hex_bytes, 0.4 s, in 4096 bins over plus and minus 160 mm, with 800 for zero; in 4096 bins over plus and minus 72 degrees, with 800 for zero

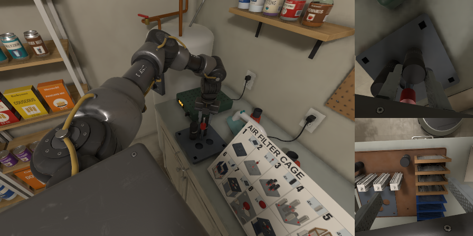R 465 349 -227, 0 100 0, -59 0 81, 110. L 140 582 603, 0 100 0, 95 0 -31, 38. Base. Head 54 43. Camera 1587, 0 68 73, 100 0 0

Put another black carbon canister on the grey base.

8008008008008008000007FF802863800800800BDC800800800800800
